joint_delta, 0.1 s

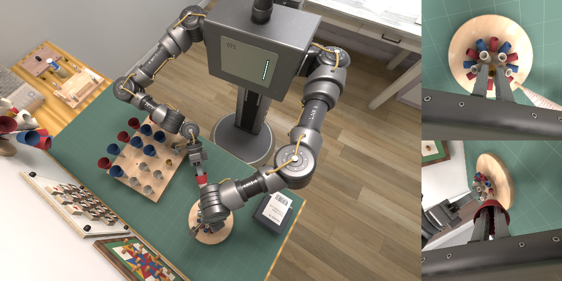R joints 71 26 -95 115 -19 -51 7, 551 19 110, 64 57 -52, -43 -30 -85, 10. L joints 92 8 -105 56 -71 7 110, 671 123 82, 13 -7 -99, -49 -87 -1, 14. Torso joints 714. Base. Camera 665 190 925, -32 -25 -91, -49 87 -7

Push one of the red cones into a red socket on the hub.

R490485501502508459506502 L499499499499500499500496 B500500500
